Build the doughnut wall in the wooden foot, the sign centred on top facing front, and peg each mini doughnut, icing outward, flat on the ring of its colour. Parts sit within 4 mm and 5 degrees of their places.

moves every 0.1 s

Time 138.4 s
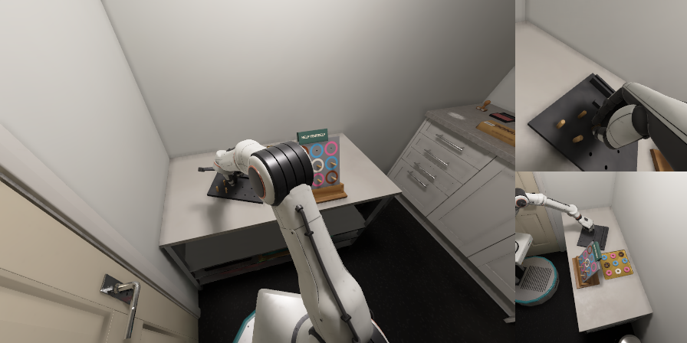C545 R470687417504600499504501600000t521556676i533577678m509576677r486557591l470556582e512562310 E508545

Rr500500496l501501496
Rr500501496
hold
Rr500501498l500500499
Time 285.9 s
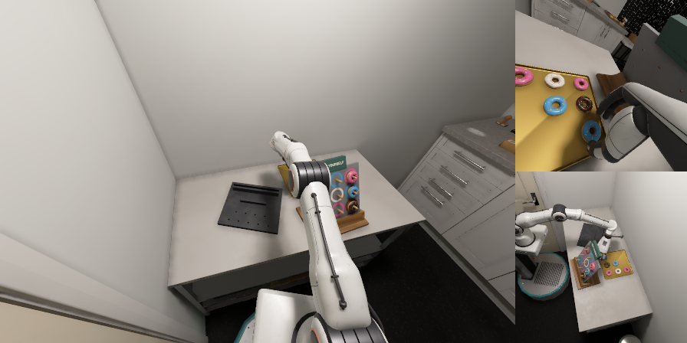C545 R561698423500600500590500456063t521524677i533608678m509608678r486557594l470556585e537596337 E508545

hold
hold
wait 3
R501503499
R501507499
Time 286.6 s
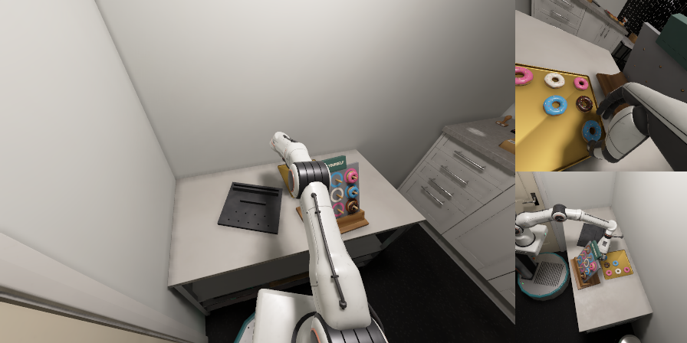C545 R561700423500600500590500456063t521524677i533608678m509608678r486557594l470556585e537596337 E508545

R500511499
R500513500
R498513500
R497511501
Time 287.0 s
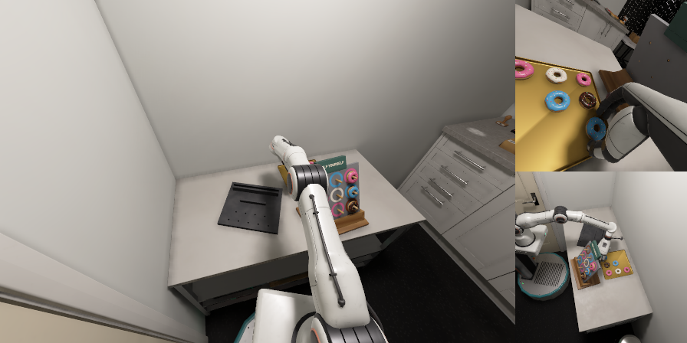C545 R560705423500600500590500456063t521524677i533608678m509608678r486557594l470556585e537600338 E508545

R498507500
R500504500
hold
hold
Ri501500500m499501500
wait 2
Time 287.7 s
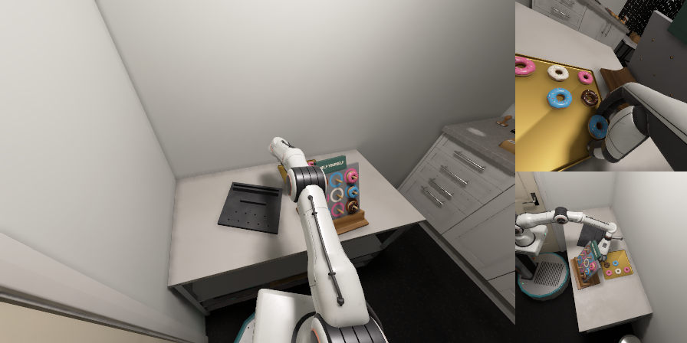C545 R560707423500600500590500456063t521524677i534608678m509609678r486557594l470556585e536602338 E508545

Rt500505500i500495500m500496500
R501501499
Rt500505500i500495500m500495500
Rt500505500i500495500m500496500
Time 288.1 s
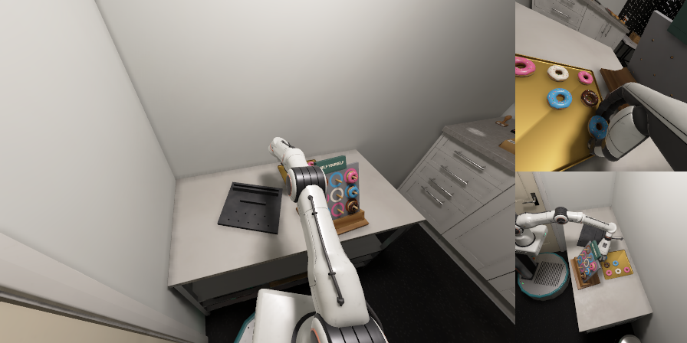C545 R560707423500600500590500456054t521528677i534604678m509604678r486557594l470556585e536602338 E508545

Rm500496500
R500501498t500505500i500495500m500495500
Rt500502499i500499500m501500500
Rt500503499r500500498l500500498
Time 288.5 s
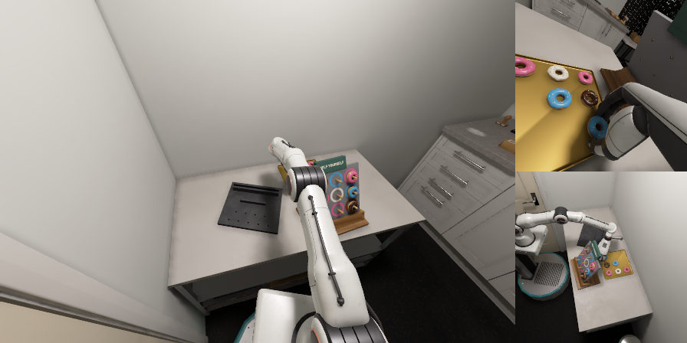C545 R560707423500600500590500456051t521530677i534602678m509602678r486557594l470556585e536602338 E508545

Rr500500496l500500497
Rm500499500l500500497
R500499498r499501497l500500498
R500487498
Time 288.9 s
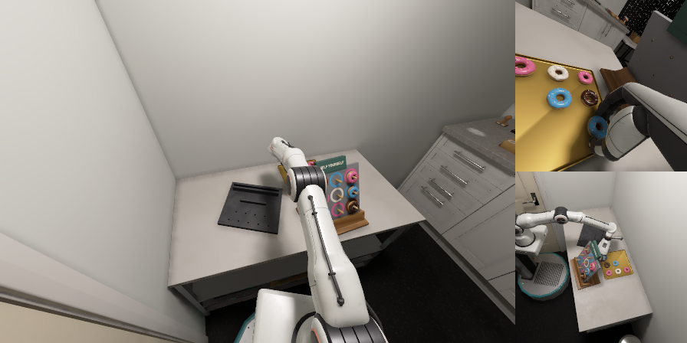C545 R560707423500600500590500456050t521530677i534602678m509602678r486558589l470556581e536602338 E508545

R498473497
R493459493500500503500
R485454486499501505500
R477457479499502508500
